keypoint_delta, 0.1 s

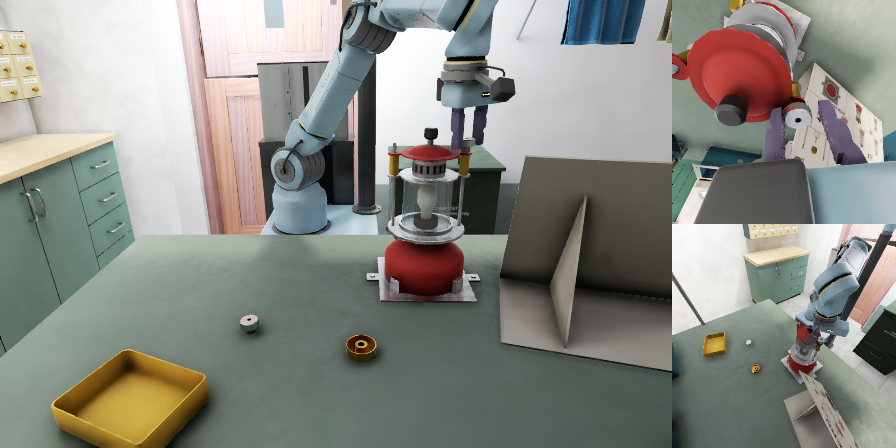R 193 148 687, 1 100 0, 86 -1 51, 35. Base. Camera 405, -1 39 92, 100 3 0

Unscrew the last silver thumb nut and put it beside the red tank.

R501500500515500510484500491 B500500500
